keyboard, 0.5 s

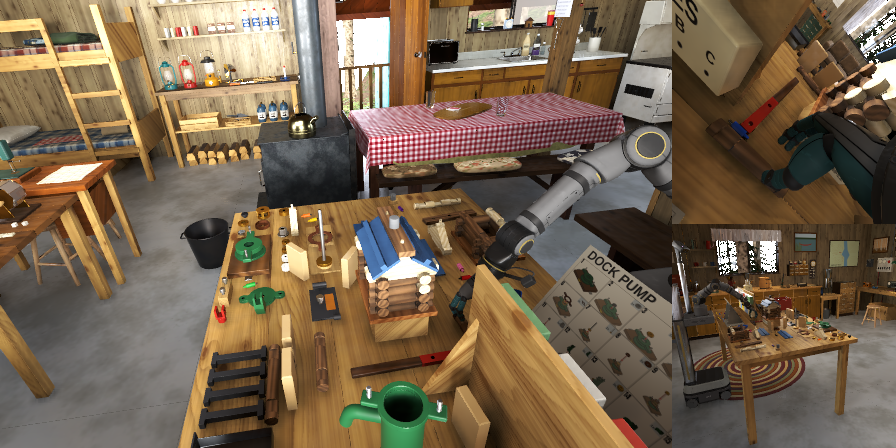R 294 664 688, 11 99 2, -98 11 -16, 41, tips 13 13 105, 18 66 106, 3 66 105. Base. Camera 1545, -3 49 87, 100 6 0

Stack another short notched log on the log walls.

> f46 k1 e1 j6 x1
